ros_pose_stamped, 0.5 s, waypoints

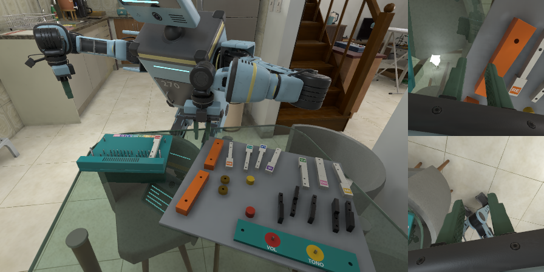R 419 -352 136, -1 0 -100, -47 -88 0, 32. L 389 238 83, 0 0 -100, -32 95 0, 26. Base. Camera 940 481 479, -77 -33 -55, -41 91 2
right_pose: {position: {x: 0.4192, y: -0.3516, z: 0.1362}, orientation: {x: 0.970, y: -0.243, z: -0.003, w: 0.001}}
right_gripper: {position: 0.0320}
left_pose: {position: {x: 0.3894, y: 0.2375, z: 0.0834}, orientation: {x: -0.163, y: 0.987, z: 0.002, w: 0.000}}
left_gripper: {position: 0.0262}
base: {forward: 0.0000, left: 0.0000, turn_left: 0.000}

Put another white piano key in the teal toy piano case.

right_pose: {position: {x: 0.4192, y: -0.3515, z: 0.1364}, orientation: {x: 0.970, y: -0.243, z: -0.003, w: 0.001}}
left_pose: {position: {x: 0.3568, y: 0.3270, z: 0.0636}, orientation: {x: -0.135, y: 0.991, z: -0.001, w: -0.004}}
base: {forward: 0.0000, left: 0.0001, turn_left: 0.000}
